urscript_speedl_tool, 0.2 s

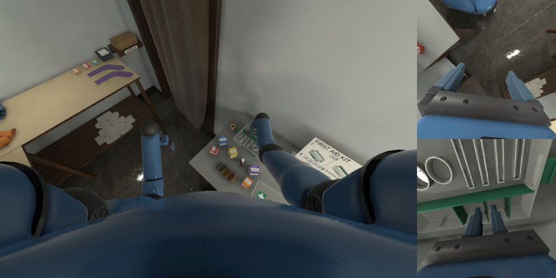R 349 890 522, 14 98 15, -72 0 69, 22. L -259 742 332, -1 100 4, -100 -1 -3, 94. Base. Camera 938, 0 88 47, 100 0 0

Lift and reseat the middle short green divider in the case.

speedl(in_tool([0.004, 0.002, 0.030, 0.00, 0.00, 0.00]), a=5) # right
rq_move(195) # right
speedl(in_tool([0.000, 0.000, 0.000, 0.00, 0.00, 0.00]), a=5) # left
rq_move(0) # left
set_base([0.000, 0.000, 0.00])
